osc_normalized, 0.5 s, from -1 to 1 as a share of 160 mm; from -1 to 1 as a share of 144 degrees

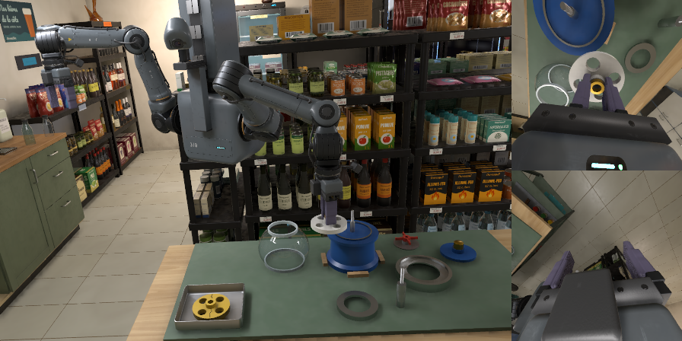R 428 -345 509, 0 0 -100, 0 -100 0, 94. L 317 589 202, 0 0 -100, 76 65 0, 25. Base. Camera 1256 967 716, -79 -51 -34, -52 85 -7

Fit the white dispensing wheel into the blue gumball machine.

[0.000, 0.000, 0.000, 0.000, 0.000, 0.000, -1.00, -0.479, 0.144, 0.301, 0.000, 0.000, 0.000, 0.68, 0.000, 0.000, 0.000]
